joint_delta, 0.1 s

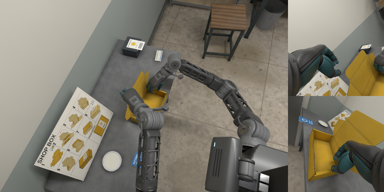R joints 31 56 -5 93 87 -83 -38, 556 -404 889, 10 10 -99, 65 75 14, 21, tips 15 29 124, 21 65 125, 4 65 125, -13 66 122. L joints 104 0 -71 73 57 -63 43, 596 -204 1151, 36 -25 -90, -73 52 -44, 22, tips 15 -28 124, 21 -65 125, 4 -65 125, -12 -65 121. Torso joints 183. Base. Camera 347 133 1973, 22 -40 -89, -94 -34 -8

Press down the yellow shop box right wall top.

R501500499499501499498501t500499500i501500500m500500500r500500500 L500500500500500500500499t500500500m500499499r500499500 B500500500
